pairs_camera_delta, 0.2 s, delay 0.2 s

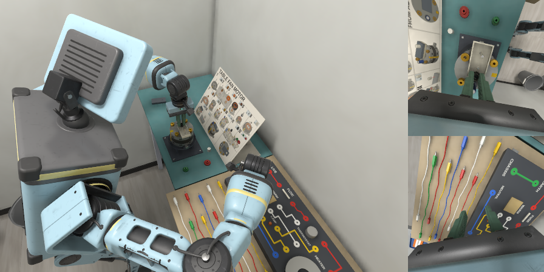R 146 232 846, -3 67 74, 48 -64 60, 42. L -105 -60 1097, -1 67 74, -93 27 -26, 11. Base. Camera 1794, 3 -66 -75

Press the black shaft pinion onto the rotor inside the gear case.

R: position x=+1 y=-1 z=+0 | L: position x=+0 y=-2 z=-2 rotation rx=+0.1 ry=-0.4 rz=+0.3 grip=-11 | base forward=+0 left=+0 turn_left=+0.0
